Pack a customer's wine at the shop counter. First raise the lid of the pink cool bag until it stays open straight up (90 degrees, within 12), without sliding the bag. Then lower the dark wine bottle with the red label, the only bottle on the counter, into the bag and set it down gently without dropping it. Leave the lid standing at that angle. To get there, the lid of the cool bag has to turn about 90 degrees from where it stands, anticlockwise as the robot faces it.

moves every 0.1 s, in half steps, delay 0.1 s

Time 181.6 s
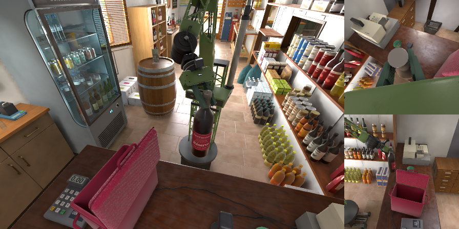C537 R526575358533560427409500459030e543487501

R400450532500518500500
R399460536499520502500
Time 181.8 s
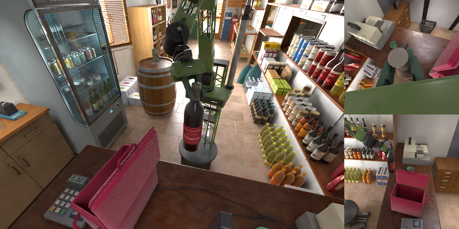C537 R515570361528561425406500465030e541486505

R398474540497520501500
R399484543498520499500
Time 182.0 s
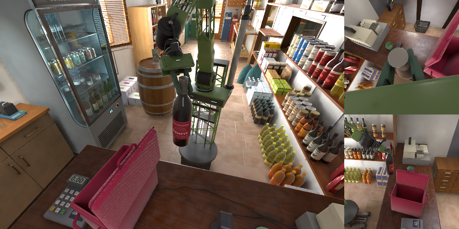C537 R504567364522560423404499472030e538485509

R395490545501520498500
R395492545500518500500
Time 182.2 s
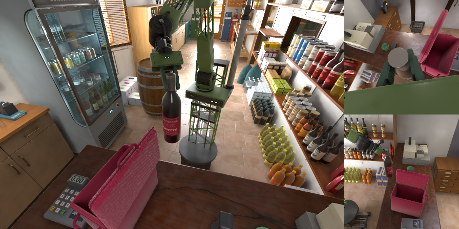C537 R493567369516560422402500479030e536485511

R395494535500518500500
R392496517500518500500
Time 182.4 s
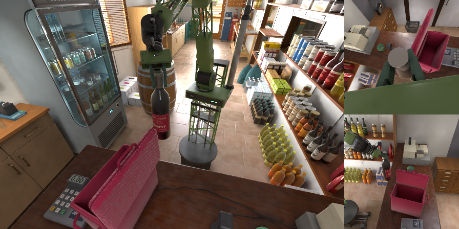C537 R481567373511560421401500486030e532485513

R400496484500516500500
R409496456500516500500
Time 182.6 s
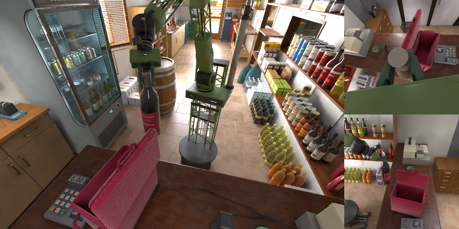C537 R470567372507560421400500492030e528487510

R422496429498516499500
R436496412498514499500
